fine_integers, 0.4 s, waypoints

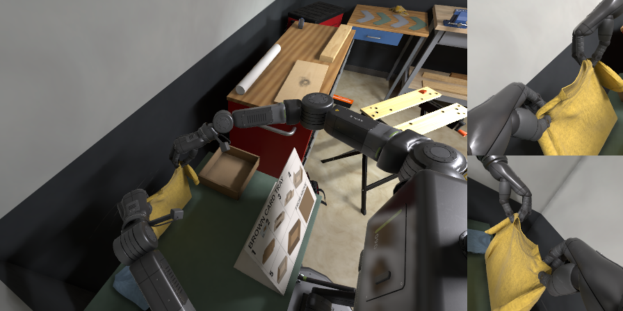R 667 -101 1060, 26 32 -91, 64 66 41, 0, tips 16 46 122, 22 58 125, 4 54 123, -13 53 122, -27 55 109. L 668 76 1061, 29 -29 -91, -77 49 -41, 0, tips 15 -47 121, 20 -59 125, 4 -57 124, -12 -54 122, -27 -56 109. Base. Camera 260 245 1689, 31 -57 -76, -89 -46 -2
66692,-10062,106030,11030,27454,6008,0,1592,4554,12175,2170,5847,12514,394,5397,12319,-1281,5280,12151,-2737,5469,10950,66815,7600,106087,-13985,26038,-6132,0,1503,-4687,12085,2008,-5907,12514,431,-5706,12406,-1222,-5366,12190,-2736,-5593,10934,0,0,0

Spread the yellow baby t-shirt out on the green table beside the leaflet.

63517,-9975,102642,10864,28269,4610,0,1861,6455,11260,2025,4339,11906,426,5056,12155,-1281,5325,12151,-2740,5515,10950,63797,7679,102696,-14158,26803,-4294,0,1812,-6436,11201,1980,-4424,11948,398,-5263,12182,-1223,-5405,12191,-2742,-5646,10935,1,-12,-5
